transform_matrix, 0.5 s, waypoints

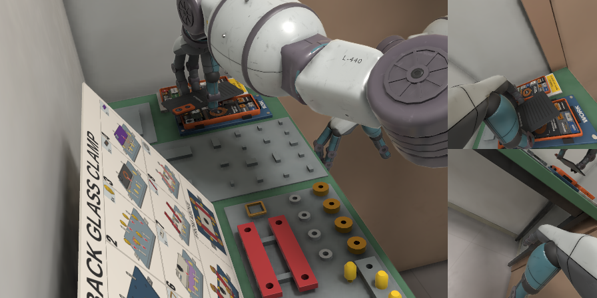R 351 -147 677, -9 -2 -100, 100 3 -9, 119, tips 21 -14 152, 30 130 154, 6 130 154. L 682 -100 911, 3 -1 -100, -49 87 -3, 73, tips 21 -11 153, 30 -104 155, 6 -104 155. Base. Camera 585 902 1407, 6 -84 -54, -99 1 -11
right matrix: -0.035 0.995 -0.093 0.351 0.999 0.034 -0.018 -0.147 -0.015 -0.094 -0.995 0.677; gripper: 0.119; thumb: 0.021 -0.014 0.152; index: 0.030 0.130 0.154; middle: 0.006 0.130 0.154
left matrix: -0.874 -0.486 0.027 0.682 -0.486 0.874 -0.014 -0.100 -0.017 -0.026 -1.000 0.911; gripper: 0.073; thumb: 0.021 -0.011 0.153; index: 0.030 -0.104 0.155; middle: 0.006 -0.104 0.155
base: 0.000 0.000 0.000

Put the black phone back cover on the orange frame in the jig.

right middle: 0.006 0.130 0.155
left matrix: -0.978 -0.209 0.005 0.653 -0.209 0.977 -0.033 -0.104 0.002 -0.033 -0.999 0.902; gripper: 0.058; thumb: 0.022 -0.017 0.153; index: 0.030 -0.099 0.155; middle: 0.006 -0.103 0.155
